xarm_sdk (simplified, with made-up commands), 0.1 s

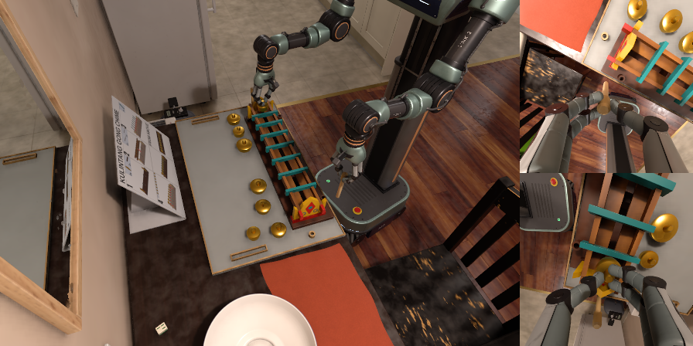R 504 -249 895, 2 -2 -100, 100 8 2, 4, tips 0 -11 145, 12 11 145, -12 10 146. L 543 260 967, 0 0 -100, 18 -98 0, 6, tips 0 12 145, 12 -12 146, -12 -11 146. Base. Camera 1127 685 1800, -34 -53 -77, -84 54 0
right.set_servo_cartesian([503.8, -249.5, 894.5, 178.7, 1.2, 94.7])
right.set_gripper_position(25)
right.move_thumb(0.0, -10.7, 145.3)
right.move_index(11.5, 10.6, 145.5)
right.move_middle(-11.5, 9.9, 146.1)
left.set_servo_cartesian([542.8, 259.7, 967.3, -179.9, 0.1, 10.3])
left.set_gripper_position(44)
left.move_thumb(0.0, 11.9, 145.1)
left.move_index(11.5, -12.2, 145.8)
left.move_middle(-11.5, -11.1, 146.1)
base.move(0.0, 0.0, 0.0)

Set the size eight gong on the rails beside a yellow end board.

right.set_servo_cartesian([502.5, -252.5, 888.7, 178.9, 2.0, 94.7])
right.set_gripper_position(0)
right.move_thumb(0.0, 0.0, 140.8)
right.move_index(11.5, 0.8, 141.0)
right.move_middle(-11.5, 1.7, 143.0)
left.set_servo_cartesian([542.8, 259.6, 967.3, -179.8, 0.1, 10.3])
left.set_gripper_position(0)
left.move_thumb(0.0, -0.3, 139.9)
left.move_index(11.5, -0.7, 141.1)
left.move_middle(-11.5, 0.3, 141.2)
